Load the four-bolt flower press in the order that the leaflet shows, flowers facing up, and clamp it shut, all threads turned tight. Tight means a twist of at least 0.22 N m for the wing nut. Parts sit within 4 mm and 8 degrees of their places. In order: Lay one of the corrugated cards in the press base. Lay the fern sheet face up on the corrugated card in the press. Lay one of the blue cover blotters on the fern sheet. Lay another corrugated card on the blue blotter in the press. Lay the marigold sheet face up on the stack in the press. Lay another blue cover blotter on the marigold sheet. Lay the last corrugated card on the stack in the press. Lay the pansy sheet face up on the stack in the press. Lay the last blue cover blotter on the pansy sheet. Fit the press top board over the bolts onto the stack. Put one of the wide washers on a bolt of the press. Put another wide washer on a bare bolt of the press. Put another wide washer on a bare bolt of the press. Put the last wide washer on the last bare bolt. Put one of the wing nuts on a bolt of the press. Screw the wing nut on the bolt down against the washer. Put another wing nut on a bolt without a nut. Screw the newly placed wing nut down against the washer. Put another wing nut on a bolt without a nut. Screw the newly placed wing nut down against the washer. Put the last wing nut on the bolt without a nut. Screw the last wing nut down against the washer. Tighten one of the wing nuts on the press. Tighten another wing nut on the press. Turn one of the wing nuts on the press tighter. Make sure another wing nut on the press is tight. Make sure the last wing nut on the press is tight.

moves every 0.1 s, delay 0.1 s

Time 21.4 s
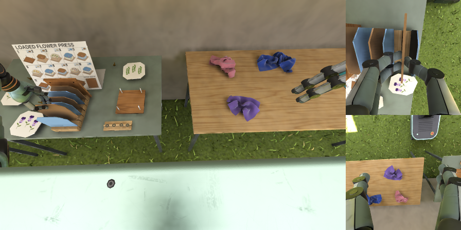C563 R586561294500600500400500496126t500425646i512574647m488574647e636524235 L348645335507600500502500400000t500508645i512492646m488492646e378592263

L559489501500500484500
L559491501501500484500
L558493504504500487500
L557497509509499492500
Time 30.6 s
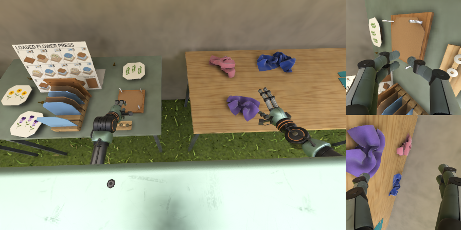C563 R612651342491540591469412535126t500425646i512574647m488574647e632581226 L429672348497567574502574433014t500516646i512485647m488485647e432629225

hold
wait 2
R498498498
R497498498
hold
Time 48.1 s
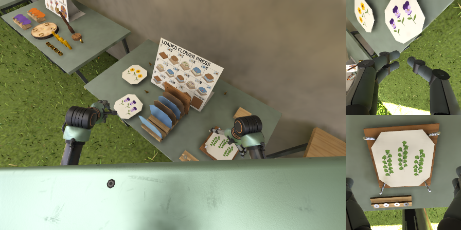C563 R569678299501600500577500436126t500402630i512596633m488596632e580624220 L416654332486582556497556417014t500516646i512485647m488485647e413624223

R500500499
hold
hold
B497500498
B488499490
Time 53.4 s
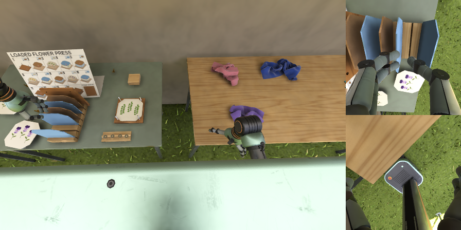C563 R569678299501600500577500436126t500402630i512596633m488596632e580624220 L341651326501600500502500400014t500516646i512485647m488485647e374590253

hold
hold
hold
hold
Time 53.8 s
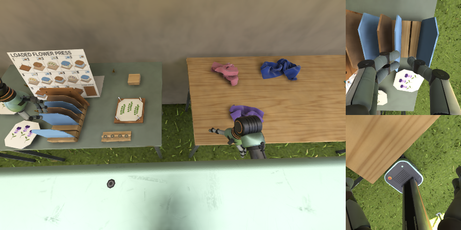C563 R569678299501600500577500436126t500402630i512596633m488596632e580624220 L340651326500600500502500400014t500516646i512485647m488485647e374591254

L503498500
hold
hold
hold
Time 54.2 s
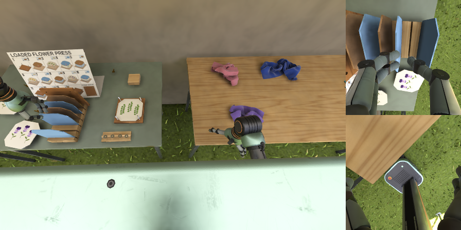C563 R569678299501600500577500436126t500402630i512596633m488596632e580624220 L341651326500600500502500400014t500516646i512485647m488485647e374591254

hold
L500509507
L500519514
L501524512
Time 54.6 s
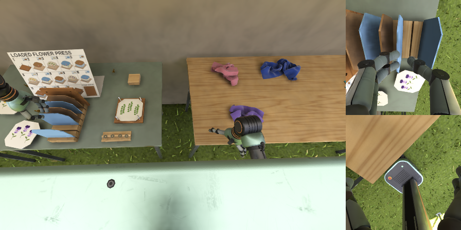C563 R569678299501600500577500436126t500402630i512596633m488596632e580624221 L341654329500600500502500400014t500516646i512485647m488485647e376592256

L501522504
L501513499
L501503498
Lm500498500
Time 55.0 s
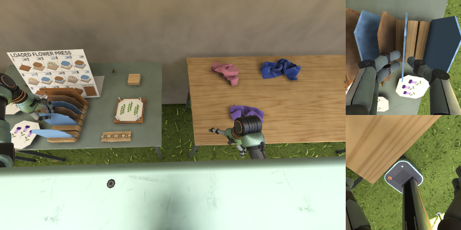C563 R569678299501600500577500436126t500402630i512596633m488596632e580624220 L340661331500600500502500400013t500516646i512486646m488486646e380595262

Li500498500
Lm500498500
hold
Li500497501m500497501
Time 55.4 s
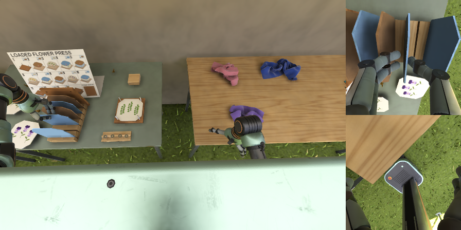C563 R569678299501600500577500436126t500402630i512596633m488596632e580624220 L341661331500600500502500400012t500516646i512487646m488487646e380596262

hold
Lt500494500i500503501m500503501
hold
Lt500494500i500505500m500505500
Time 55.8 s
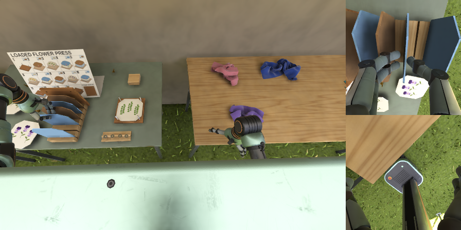C563 R569678299501600500577500436126t500402630i512596633m488596632e580624220 L341661331500600500502500400010t500514646i512487647m488487647e380596262

Lt500494500i500506500m500506500
Lt500494500i500506500m500506500
Lt500500499i500505500m500505500
Lt500494497i500504498m500504498
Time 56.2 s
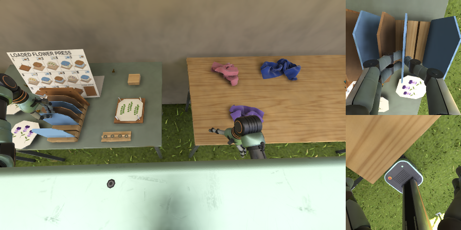C563 R569678299501600500577500436126t500402630i512596633m488596632e580624220 L341661331500600500502500400000t500509647i512492648m488492648e380596262

Lt500488494i500508496m500508496
Lt500483491i500510494m500510494
Lt500484492
Li500511495m500511495
hold
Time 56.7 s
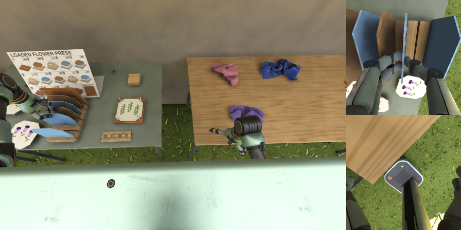C563 R569678299501600500577500436126t500402630i512596633m488596632e580624220 L341662331500600500502500400000t500507645i512493646m488493646e380596262

hold
L500498498
hold
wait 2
L501480499
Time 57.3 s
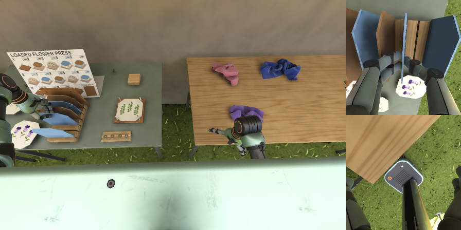C563 R569678299501600500577500436126t500402630i512596633m488596632e580624220 L340661330500600500502500400000t500507645i512493646m488493646e380596262

L502461499
L506455498
L514459498
L533472499
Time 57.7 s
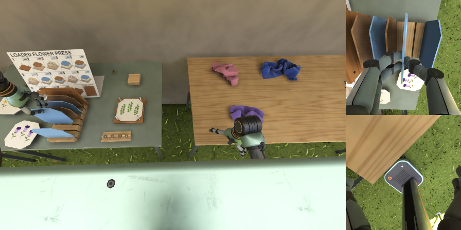C563 R569678299501600500577500436126t500402630i512596633m488596632e580624220 L342646330500600500502500400000t500507645i512492646m488493646e376592258

L551486500
L561493500
L563494500
L562494500
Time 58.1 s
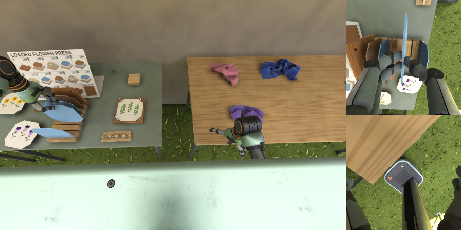C563 R569678299501600500577500436126t500402630i512596633m488596632e580624220 L364641331499600500502500400000t500507645i512492646m488493646e376593253

L560495501501500499500
L559499504506500499500
L558503507512500500500
L558509512521501500500
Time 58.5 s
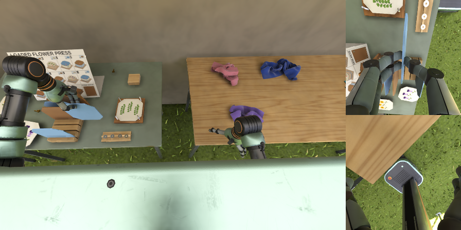C563 R569678299501600500577500436126t500402630i512596633m488596632e580624220 L386640332500600504502504400000t500507645i512492646m488493646e383603253

L556514516528501500500
L554517518532500500500
L554517519533500499500
L552517520532501500500
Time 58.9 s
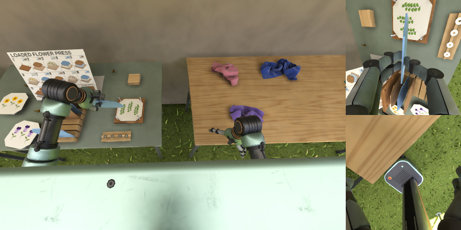C563 R569678299501600500577500436126t500402630i512596633m488596632e580624220 L411645340499591541501541409000t500507645i512492646m488492647e398617242

L549516519530501501500
L532510511520500501500t500486493i500512494m500512494
L511503503508500500500
L500501500
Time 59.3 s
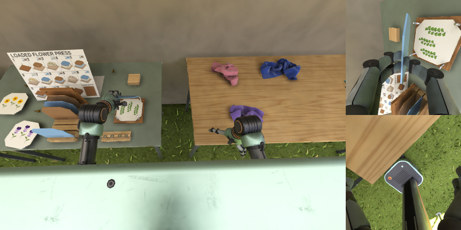C563 R569679299500600500577500436126t500402630i512596633m488596632e579625221 L430651348499568574501574432000t500507645i512493646m488493646e427628228

hold
hold
hold
hold
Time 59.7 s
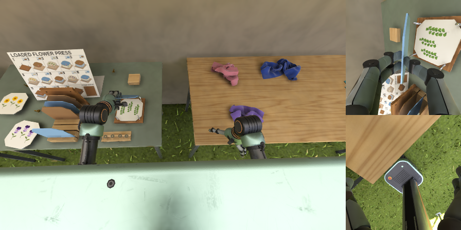C563 R569678299501600500577500436126t500402630i512596633m488596632e580624220 L430651348499567574501574433000t500507645i512493646m488493646e428628227

L500500499
hold
hold
L500499499
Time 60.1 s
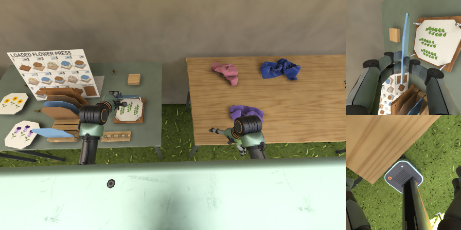C563 R569679299501600500577500436126t500402630i512596633m488596632e580624220 L430651349499567574501574433000t500507645i512493646m488493646e427628227

hold
L501505499
L502518499
L502528499501499500500
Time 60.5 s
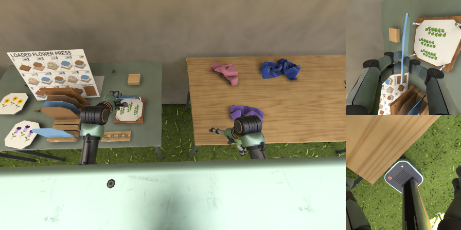C563 R569679299501600500577500436126t500402630i512596633m488596632e580624220 L430654349499567574501574433000t500507645i512493646m488493646e428628227

L501530500
L500529499
L500527494
L500526489
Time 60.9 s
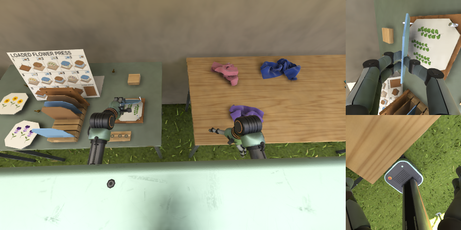C563 R569679299501600500577500436126t500402630i512596633m488596632e580624220 L430665349499567575502575433000t500507645i512493646m488493646e431629226

L500524487
L500524486
L500524488
L500524491
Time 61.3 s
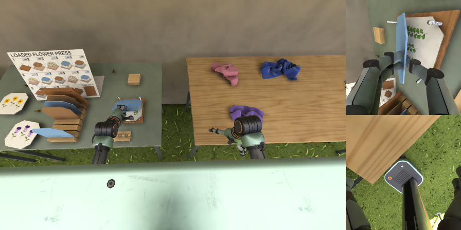C563 R569678299501600500577500436126t500402630i512596633m488596632e580624221 L430678343499566575502575434000t500508646i512493646m488493646e433628222

L500522494
L500520496
L500517498t500483492i500510496m500510496
L500514498
